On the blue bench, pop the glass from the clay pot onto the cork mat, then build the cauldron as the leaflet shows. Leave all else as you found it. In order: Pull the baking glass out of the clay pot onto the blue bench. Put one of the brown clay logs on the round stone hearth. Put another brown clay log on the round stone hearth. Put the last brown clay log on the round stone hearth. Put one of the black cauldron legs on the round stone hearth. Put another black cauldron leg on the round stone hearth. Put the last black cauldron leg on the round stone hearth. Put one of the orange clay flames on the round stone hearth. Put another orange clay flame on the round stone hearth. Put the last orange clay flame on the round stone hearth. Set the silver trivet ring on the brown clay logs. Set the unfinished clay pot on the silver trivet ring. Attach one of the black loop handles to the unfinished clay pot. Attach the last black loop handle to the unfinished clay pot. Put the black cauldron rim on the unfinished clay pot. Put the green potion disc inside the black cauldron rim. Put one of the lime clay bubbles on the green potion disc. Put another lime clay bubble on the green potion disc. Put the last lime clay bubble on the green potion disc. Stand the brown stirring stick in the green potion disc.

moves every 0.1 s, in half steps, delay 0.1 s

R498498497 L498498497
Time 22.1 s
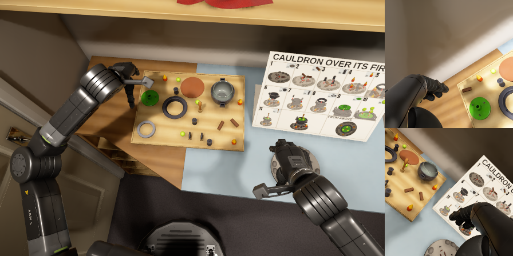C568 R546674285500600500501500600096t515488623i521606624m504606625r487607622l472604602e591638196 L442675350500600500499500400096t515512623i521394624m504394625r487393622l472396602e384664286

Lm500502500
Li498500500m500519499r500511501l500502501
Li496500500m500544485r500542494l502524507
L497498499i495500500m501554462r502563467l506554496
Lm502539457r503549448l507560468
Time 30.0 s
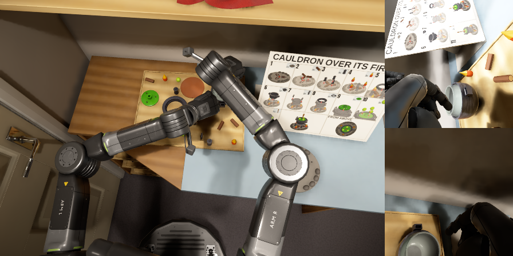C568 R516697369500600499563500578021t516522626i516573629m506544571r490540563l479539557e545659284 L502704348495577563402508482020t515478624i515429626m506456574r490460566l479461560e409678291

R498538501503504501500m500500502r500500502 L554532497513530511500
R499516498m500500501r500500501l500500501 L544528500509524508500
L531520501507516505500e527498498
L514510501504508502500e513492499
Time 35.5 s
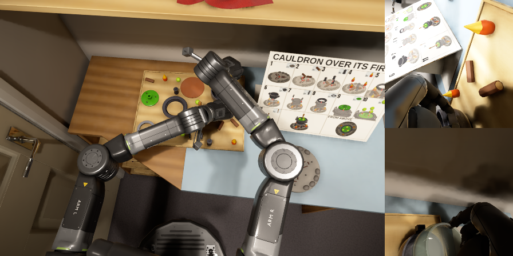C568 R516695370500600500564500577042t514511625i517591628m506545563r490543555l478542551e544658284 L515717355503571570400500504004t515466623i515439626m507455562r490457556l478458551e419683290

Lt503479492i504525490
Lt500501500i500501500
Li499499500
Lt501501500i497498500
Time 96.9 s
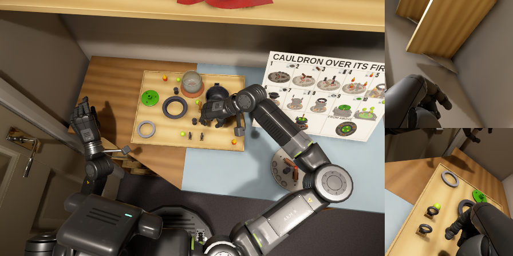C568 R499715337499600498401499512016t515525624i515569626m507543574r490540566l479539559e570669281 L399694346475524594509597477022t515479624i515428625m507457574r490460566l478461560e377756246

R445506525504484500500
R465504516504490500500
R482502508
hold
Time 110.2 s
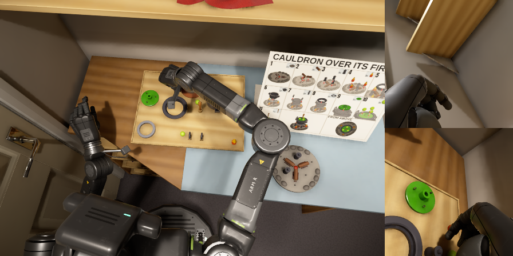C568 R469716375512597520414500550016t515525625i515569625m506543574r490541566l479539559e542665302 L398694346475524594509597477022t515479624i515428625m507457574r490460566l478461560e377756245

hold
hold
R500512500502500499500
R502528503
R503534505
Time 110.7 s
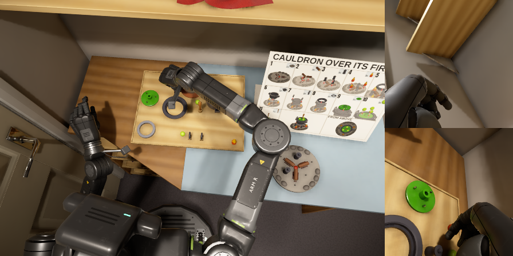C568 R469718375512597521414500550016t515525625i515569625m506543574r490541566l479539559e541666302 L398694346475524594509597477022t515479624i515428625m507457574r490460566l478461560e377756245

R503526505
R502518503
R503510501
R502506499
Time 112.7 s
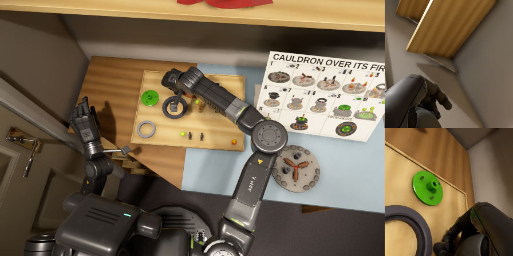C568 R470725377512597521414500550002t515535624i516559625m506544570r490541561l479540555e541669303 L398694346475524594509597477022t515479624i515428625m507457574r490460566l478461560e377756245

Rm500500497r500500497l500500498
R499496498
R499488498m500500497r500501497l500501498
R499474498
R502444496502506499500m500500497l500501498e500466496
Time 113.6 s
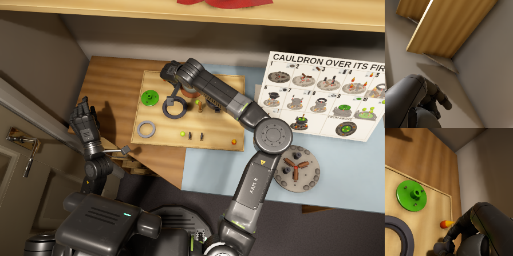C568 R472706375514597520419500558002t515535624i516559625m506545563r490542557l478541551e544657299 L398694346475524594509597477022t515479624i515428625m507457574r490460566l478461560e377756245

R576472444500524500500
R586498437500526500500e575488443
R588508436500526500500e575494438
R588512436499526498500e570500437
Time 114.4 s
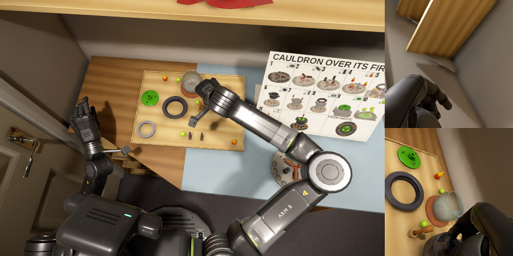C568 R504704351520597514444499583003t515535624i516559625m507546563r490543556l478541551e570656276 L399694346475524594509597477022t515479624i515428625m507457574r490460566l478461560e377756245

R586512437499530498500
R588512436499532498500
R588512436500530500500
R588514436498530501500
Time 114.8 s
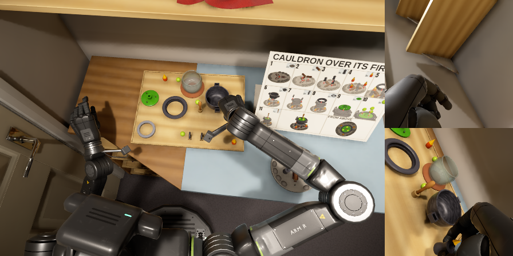C568 R525708336523597509467499594003t515535624i516559625m507546563r490543556l478541551e583665255 L399694346475524594509597477022t515479624i515428625m507457574r490460566l478461560e377756245

R588514436497530499500
R586512437499530498500
R586512437499528498500
R584512438499528498500
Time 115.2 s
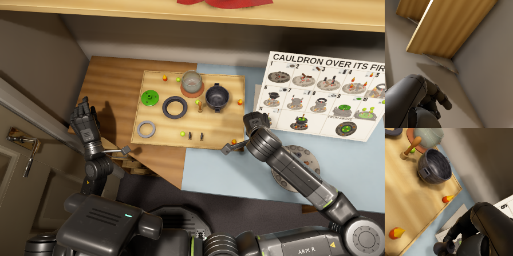C568 R542711324524597504486499599003t515535624i516559625m507546563r490543556l478541551e588673240 L399694346475524594509597477022t515479624i515428625m507457574r490460566l478461560e377756245

R584514438497526499500
R587512438499526498500e493558412
R588512436499526498500e487564413
R586512437499522498500e480562417
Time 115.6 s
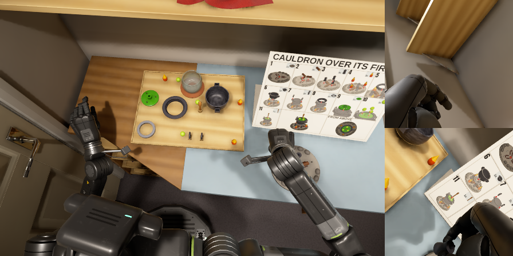C568 R561714310524597499506499600003t515535624i516559625m507546563r490543556l478541551e588684221 L399694346475524594509597477022t515479624i515428625m507457574r490460566l478461560e377756245

R584514438497520499500
R576514444499518498500
R565514453500516500500
R547514469500512500500
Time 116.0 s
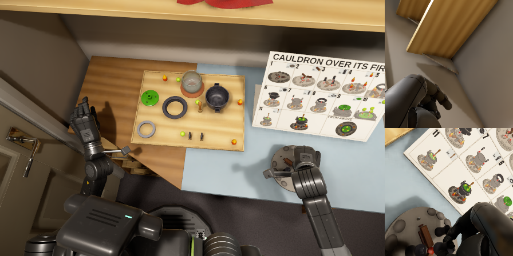C568 R579717296524597495521500598003t515535624i516559625m507546563r490543556l478541551e583695204 L399694346475524594509597477022t515479624i515428625m507457574r490460566l478461560e377756245

R528514481e486518480
R513508490499502498500e492512491
R503502498499502498500
hold
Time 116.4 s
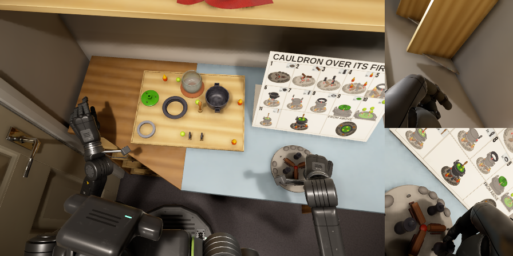C568 R586720291524597494526500596003t515535624i516559625m507546563r490543556l478541551e580699198 L399694346475524594509597477022t515479624i515428625m507457574r490460566l478461560e377756245

hold
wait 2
R497498502
R495498503
hold
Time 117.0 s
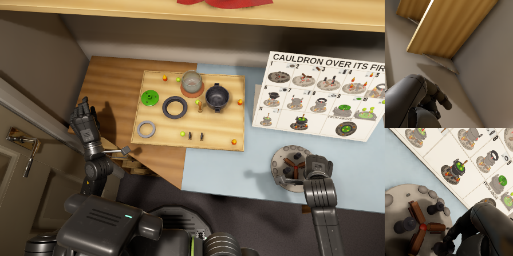C568 R586720291524597493527500596003t515535624i516559625m507546563r490543556l478541551e580699198 L399694346475524594509597477022t515479624i515428625m507457574r490460566l478461560e377756246

hold
hold
R497500499503500501500
R499502498508500498500
R499506498508500498500
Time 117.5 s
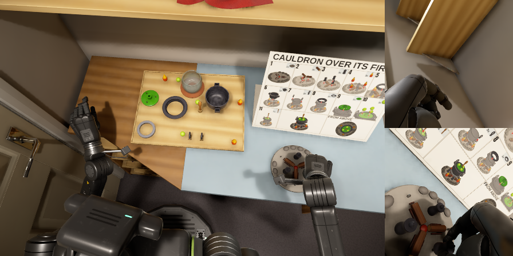C568 R586720291524597495527499596003t515535624i516559625m507546563r490543556l478541551e579700197 L399694346475524594509597477022t515479624i515428625m507457574r490460566l478461560e377756246

R497508499
R498508501
R498508501
R498508501
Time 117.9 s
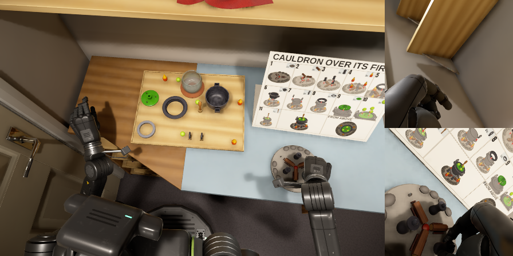C568 R586722291525597497527496596003t515535624i516559625m507546563r490543556l478541551e578700195 L399694346475524594509597477022t515479624i515428625m507457574r490460566l478461560e377756246

R498506501
R498502501t501507498i501493498
Rt501500500i500499500
Rt500499500i500501500
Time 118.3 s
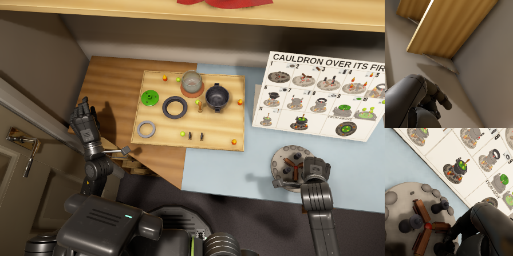C568 R586724291525597497527496596003t515535624i516559625m507546563r490543556l478541551e578701195 L399694346475524594509597477022t515479624i515428625m507457574r490460566l478461560e377756246

Rt500499500i500501500
Rt500498500i500502500
Rt500498500i499503500
Rt500493500i499507500m500498503r500500503l500499501
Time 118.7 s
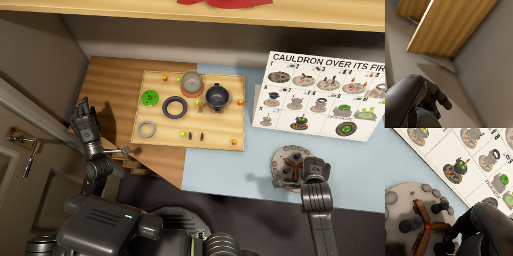C568 R586724291525597497527496596007t515532624i516562626m507546563r490543556l478541551e578701195 L399694346475524594509597477022t515479624i515428625m507457574r490460566l478461560e377756246

Rm500499503r500499504l501498505
Rm500500505r500498507l500499504
Rm500500504l500499503
Rm500497505r500501503l500500502
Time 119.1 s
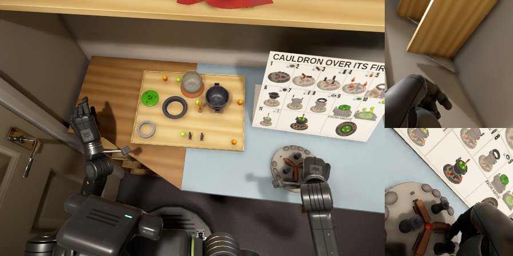C568 R586724291525597497527496596016t515526624i515568626m507544567r490541562l478540555e578701195 L399694346475524594509597477022t515479624i515428625m507457574r490460566l478461560e377756246

Rm500498505r500500502
Rr500500502l501500502
Rr500499502
Rm500501502l501500502
hold
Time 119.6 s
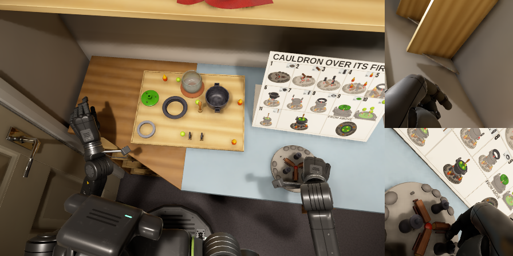C568 R586724291525597497527496596015t515525624i515569626m507543573r490540566l479539559e578701195 L399694346475524594509597477022t515479624i515428625m507457574r490460566l478461560e377756246

Rl500500501
R496492500t500499500i500501499
R494480501
R492472502i500501500
R489468502e506500515
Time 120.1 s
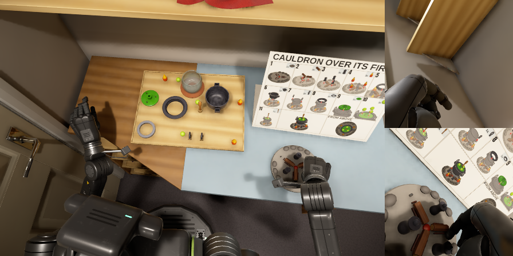C568 R585721291525597498527496596017t514525624i515569625m507543574r490540566l478539559e578700195 L399694346475524594509597477022t515479624i515428625m507457574r490460566l478461560e377756246

R477468509499494503500
R457466522498486508500
R441472534495478512500
R432480539495472515500
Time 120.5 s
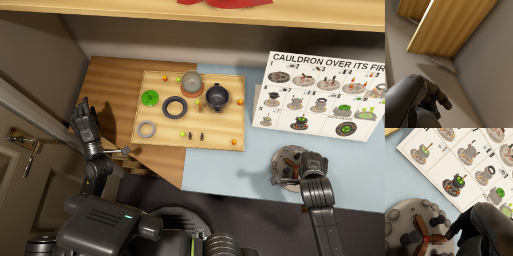C568 R579715294521598498520497598017t514525624i515570625m507543574r490540566l478539559e581698200 L399694346475524594509597478022t515479624i515428625m507457574r490460566l478461560e377756245

R432488539496468516500e518480543
R434494538497468518500e514482540
R439496538497468518500e513480539
R442496536497468518500e511474540
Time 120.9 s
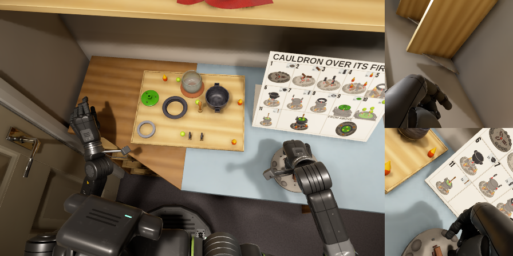C568 R565713302509600499497502600017t514525624i515570625m507543574r490540566l478539559e585693209 L399694346475524594509597478022t515479624i515428625m507457574r490460566l478461560e377756245

R444498535494470517500e512474541
R442498536496470516500
R442498536497468518500
R441498534497468518500
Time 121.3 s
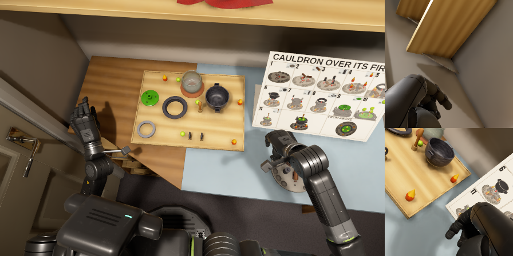C568 R552713310498600496474504596017t514525624i515570625m507543574r490540566l478539559e588687219 L399694346475524594509597477022t515479624i515428625m507457574r490460566l478461560e377756245

R438500536496468516500
R435502540496470516500
R435502540496472516500
R438504536496474516500
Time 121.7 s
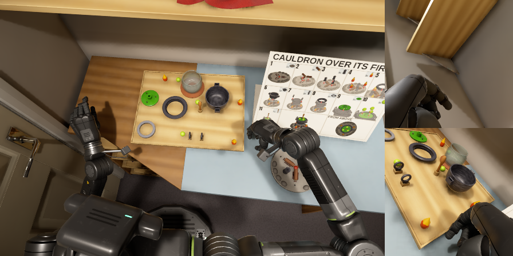C568 R537713319486598489450502586017t514524624i515570625m507543574r490540566l478539559e589676234 L399694346475524594509597477022t515479624i515428625m507457574r490460566l478461560e377756245

R445504529498480513500
R459506521500486507500
R475506512500492504500
R489502504
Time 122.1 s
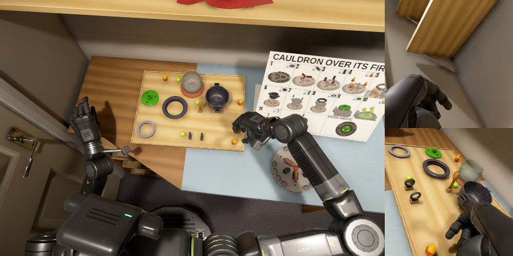C568 R529715324481597486440500580017t514524624i515570625m507543574r490540566l478539559e588672242 L399694346475524594509597477022t515479624i515428625m507457574r490460566l478461560e377756245

hold
hold
hold
hold
R498496497
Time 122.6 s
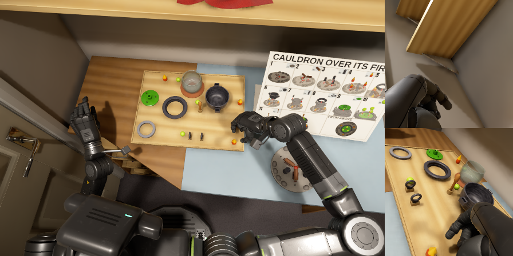C568 R528715324481597486440499580017t514524624i515570625m507543574r490540566l478539559e587672243 L399694346475524594509597477022t515479624i515428625m507457574r490460566l478461560e377756245

hold
hold
hold
R495518496
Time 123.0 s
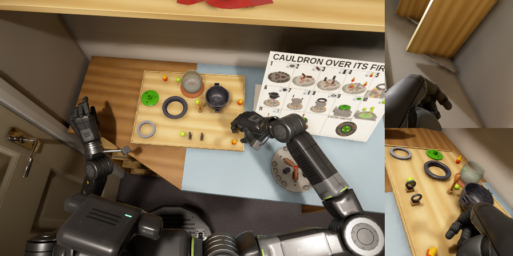C568 R528715324481597486440499580017t514524624i515570625m507543574r490540566l478539559e587672243 L399694346475524594509597477022t515479624i515428625m507457574r490460566l478461560e377756245

R491536492
R490542490497498499500
R492536493
R493526495500500500500
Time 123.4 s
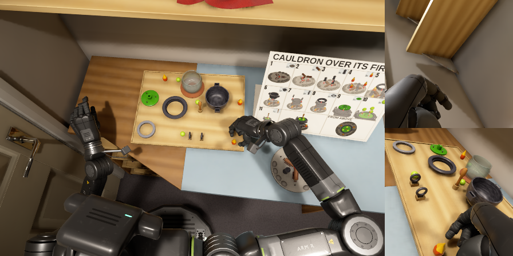C568 R527723322481597485439501579017t514524624i515570625m507543574r490540566l478539559e587674243 L399694346475524594509597477022t515479624i515428625m507457574r490460566l478461560e377756245

R495516496
R496506498
hold
hold
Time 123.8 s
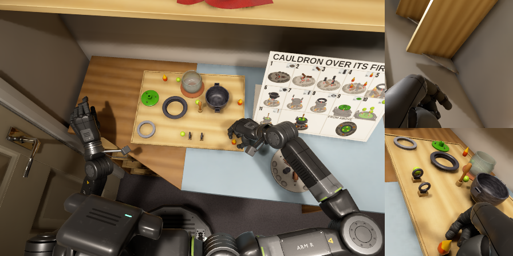C568 R526725322481597485440500580017t514524624i515570625m507543574r490540566l478539559e588674243 L399694346475524594509597477022t515479624i515428625m507457574r490460566l478461560e377756245

Rt500502500i500497500
Rt500504500i500495500
R499500498i500494500
Rt500504500i500494500
Rt501503500i501494500
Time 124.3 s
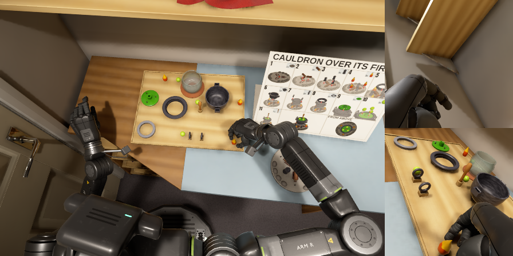C568 R526726322481597485439500580010t515529624i515564626m507543574r490540566l478539559e588674243 L399694346475524594509597477022t515479624i515428625m507457574r490460566l478461560e377756245

Rt501503500i501494500
Rt500503500i501494500
Rt500501500i500497499
Rt501506498i501494497m499500499r500500499l501500499
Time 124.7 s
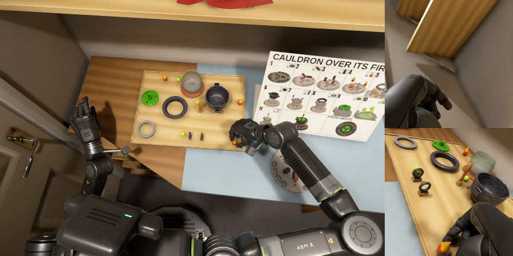C568 R526726322481597485439500580007t515530624i516560626m507543574r490540566l478539559e588674243 L399694346475524594509597477022t515479624i515428625m507457574r490460566l478461560e377756245

R497498499t501510497i501490496m500500497r500500497l501500497
Rt501512497i502490497
Rm500500497r500500497l501500497
Rm500500497r500500497
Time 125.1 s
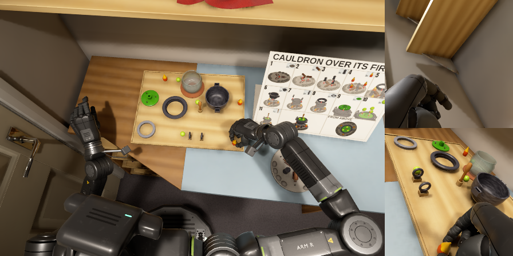C568 R526726322481597485440500580005t515531624i516559625m507543571r490540563l479539556e588674243 L399694346475524594509597477022t515479624i515428625m507457574r490460566l478461560e377756245

Ri501489496m500500497l500500498
Rm500500497r500500497l500500498
R499496498
R499488498m500500497r500501497l500501498
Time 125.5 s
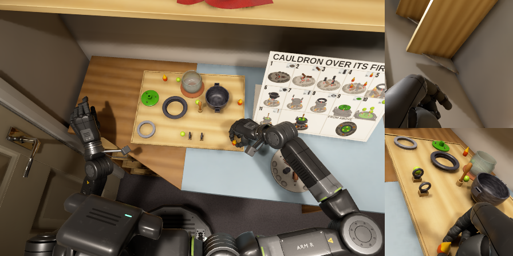C568 R526726322481597485439500580005t515531624i516559625m507543567r490540560l479540554e588674243 L399694346475524594509597477022t515479624i515428625m507457574r490460566l478461560e377756245

R503480498500502500500
R528478488500512500500m500500497r500501498l500501498
R558480480500522500500
R575484473500530500500
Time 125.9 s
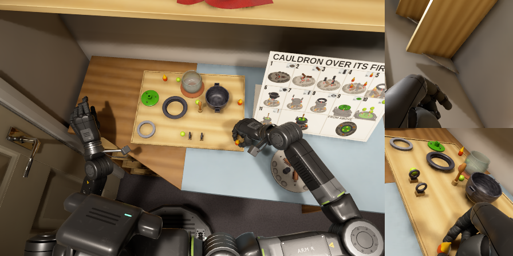C568 R532722320479597487446500584005t515531624i516559625m507544564r490541557l478541551e588676236 L399694346475524594509597477022t515479624i515428625m507457574r490460566l478461560e377756245

R576490472500534500500i502490497m500501499r500501499l500501499
R573492474500536500500e495542431
R568494477499536498500e496540440
R568496477499538498500r499502499e491540445
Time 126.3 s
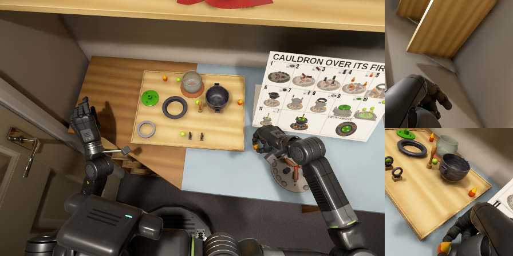C568 R548720315476597493470500595006t515531624i516559626m507544563r490542556l478542550e588685222 L399694346475524594509597477022t515479624i515428625m507457574r490460566l478461560e377757246

R571496475499536498500
R569498476500532500500
R566500478500530500500
R550504483499522498500
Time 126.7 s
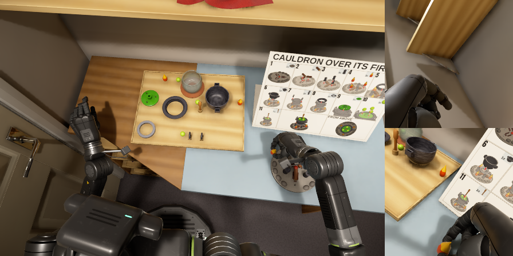C568 R561720310475597498492500600006t515531624i516559626m507544563r489543555l478542550e586690213 L399694346475524594509597478022t515479624i515428625m507457574r490460566l478461560e377756245

R535504489499514498500
R516504495
hold
hold
